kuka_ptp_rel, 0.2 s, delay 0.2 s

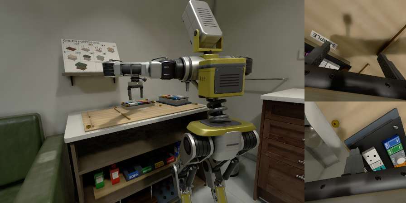R joints 89 21 -80 68 -94 99 -137, 543 -118 941, -1 0 -100, -6 100 0, 0. L joints 100 74 -97 107 -87 92 -107, 402 364 926, 0 0 -100, -65 76 0, 110. Torso joints 356. Base. Camera -634 421 1075, 97 -17 -18, -18 -98 -4

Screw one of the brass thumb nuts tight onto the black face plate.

R: PTP_REL {A1 0.27, A2 2.68, A3 0.12, A4 5.58, A5 -1.38, A6 -0.58, A7 10.59}
R: GRIP(40.0)
